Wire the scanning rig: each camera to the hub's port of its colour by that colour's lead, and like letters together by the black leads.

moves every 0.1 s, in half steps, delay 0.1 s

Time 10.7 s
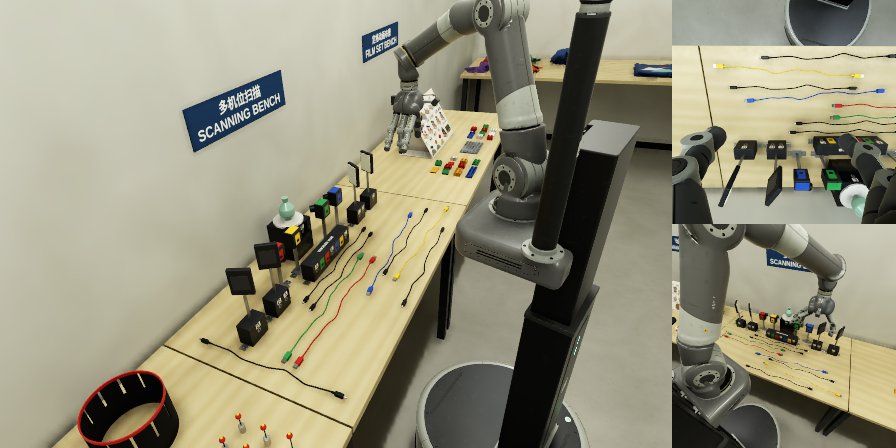C532 R554642609502600498453499412127t500423676i530624657m500573678r470624657e594534530

R455590493499452496500t500507500m500488500
R454590491499448496500t500507500m500488500
R454590491499448496500t500508499m500488500
R455590493499448496500t500508500m500488500
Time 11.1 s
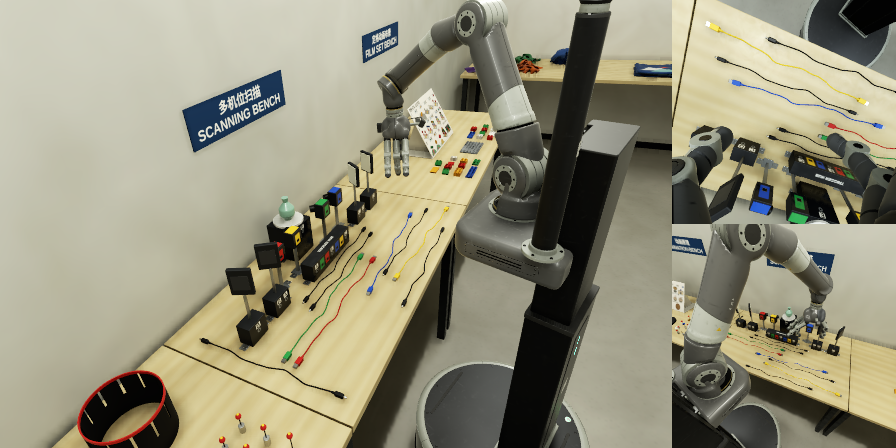C532 R543662607507600497489498401105t500430676i530624657m500558678r470624657e586540541

R456590494502448496500t500509500m500488495
R455592493502448496500t500509500m500488489
R455590493502448496500t500510500m500487483
R455590493502450496500t500510499m500489487
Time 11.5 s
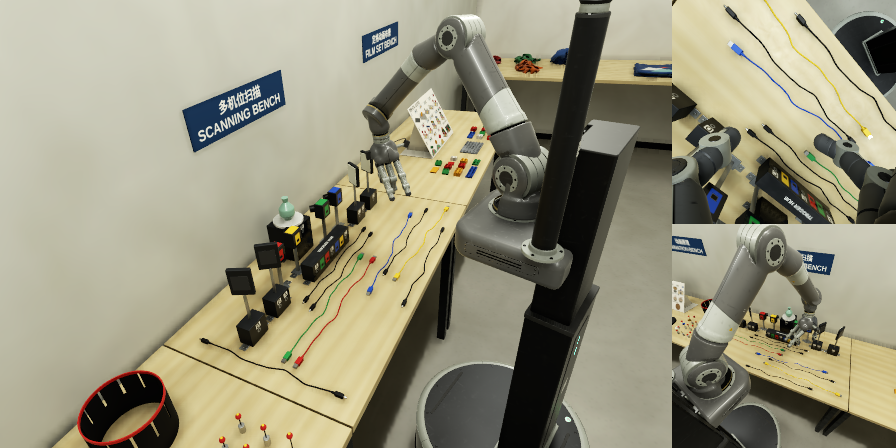C532 R533683606512599500530497405080t500439676i530624657m500542673r470624657e577550551

R458590493503454494500t500510499m500490493e462556538
R455590493504456496500t500512492m500490498e463560537
R456588494503460497500t500512488m500488500e468562536
R462582494501468499500t500513484m500495500e468558530
